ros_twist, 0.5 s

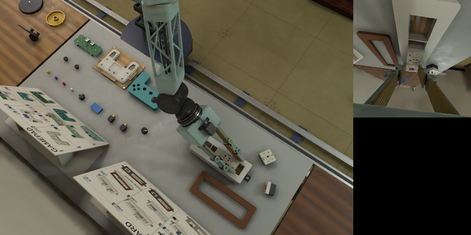R 896 -582 68, 78 0 -62, 1 100 0, 44. Base. Camera 925 -902 1124, -26 30 -92, 80 60 -3

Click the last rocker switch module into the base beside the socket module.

twist: {linear: {x: 0.000, y: 0.000, z: 0.000}, angular: {x: 0.00, y: 0.00, z: 0.00}}
gripper: {position: 0.059}
cmd_vel: {linear: {x: 0.000, y: 0.000}, angular: {z: 0.000}}
